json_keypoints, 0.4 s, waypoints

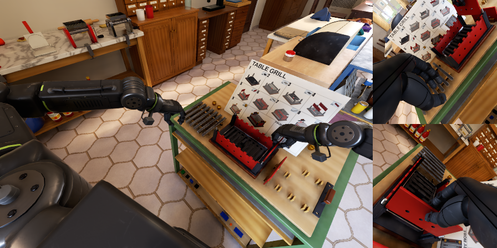R 556 -101 169, 5 5 -100, 40 91 6, 0, tips 13 32 105, 20 44 106, 6 45 105, -8 36 47, -18 35 43. L 431 259 214, 8 -6 -99, -82 57 -10, 16, tips 13 -25 104, 20 -53 105, 5 -54 105, -8 -34 55, -18 -33 50. Base. Head 29 49. Camera 122 39 637, 57 32 -75, 49 -87 0
{"right": {"points": [549.8, -106.0, 288.7, 552.3, -109.7, 168.4, 560.3, -91.4, 169.7], "thumb": [13.1, 32.4, 105.0], "index": [20.3, 43.9, 105.9], "middle": [6.3, 45.5, 105.3], "ring": [-8.2, 36.2, 46.6], "little": [-18.3, 35.0, 42.8]}, "left": {"points": [420.9, 265.9, 333.8, 416.2, 268.8, 212.6, 445.7, 248.4, 216.3], "thumb": [12.5, -24.7, 104.0], "index": [20.3, -53.3, 105.2], "middle": [5.3, -53.5, 105.0], "ring": [-8.5, -34.3, 55.2], "little": [-17.5, -33.1, 50.1]}, "base": [0.0, 0.0, 0.000], "head": [0.515, 0.850]}

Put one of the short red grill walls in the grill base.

{"right": {"points": [549.5, -106.6, 283.2, 552.0, -110.4, 162.9, 560.1, -91.9, 164.2], "thumb": [16.2, 48.6, 98.9], "index": [17.8, 35.1, 102.4], "middle": [4.3, 37.5, 100.3], "ring": [-8.3, 35.5, 47.1], "little": [-17.9, 34.3, 43.5]}, "left": {"points": [420.6, 265.7, 333.9, 415.9, 268.8, 212.7, 445.7, 248.2, 216.5], "thumb": [12.1, -25.3, 104.5], "little": [-17.7, -33.1, 49.7]}, "base": [0.0, -0.1, 0.000]}
